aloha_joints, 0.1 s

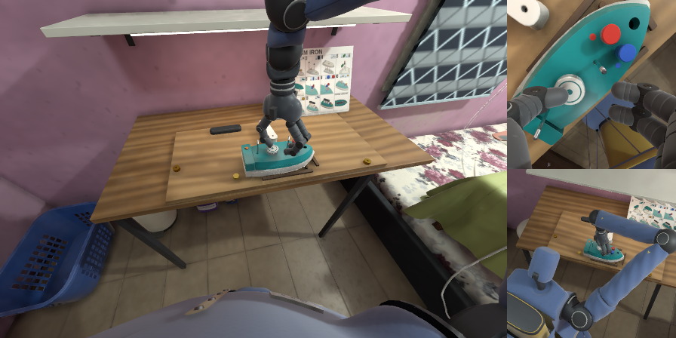R joints 131 25 -111 126 -71 31 -48, 555 -67 115, -5 -8 -100, -56 -82 10, 49, tips 0 -40 167, 15 32 160, -15 32 160. Torso joints 465. Base. Head 3 48. Camera 134 0 478, 67 3 -74, 5 -100 0
[2.281, 0.443, -1.943, 2.207, -1.237, 0.545, -0.840, 0.32, 0.000, -0.040, 0.167, 0.015, 0.032, 0.160, -0.015, 0.032, 0.160, 0.465, 0.000, 0.000, 0.000, 0.045, 0.837]

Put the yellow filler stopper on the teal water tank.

[2.285, 0.437, -1.949, 2.205, -1.236, 0.549, -0.840, 0.29, 0.000, -0.034, 0.160, 0.015, 0.031, 0.160, -0.015, 0.032, 0.160, 0.465, 0.000, 0.000, 0.000, 0.045, 0.836]
